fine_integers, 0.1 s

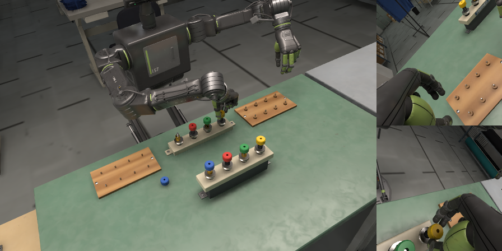R 487 17 80, -1 0 -100, -52 86 1, 28, tips 15 25 124, 23 68 125, 7 68 125, -10 41 66, -21 39 60. L 489 312 150, 0 0 -100, -93 36 0, 37, tips 16 -21 124, 23 -73 126, 6 -73 125, -10 -40 66, -21 -39 59. Base. Camera 1113 -468 743, -65 35 -67, 55 83 -10
48733,1678,7962,8406,-30195,-60,2788,1549,2513,12435,2343,6812,12510,662,6790,12495,-1017,4057,6596,-2122,3885,5958,48911,31209,15007,-17703,25895,-13,3667,1559,-2099,12430,2339,-7251,12574,650,-7280,12547,-989,-4032,6589,-2119,-3864,5926,0,0,0

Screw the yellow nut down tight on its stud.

48728,1593,7960,8935,-30017,-66,2557,1542,2379,12430,2343,6420,12510,654,6398,12496,-1021,4068,6574,-2151,3955,5880,48905,31155,15019,-17697,25895,-5,3682,1549,-2111,12430,2384,-7324,12573,599,-7297,12511,-994,-4009,6615,-2088,-3866,5926,-10,7,5
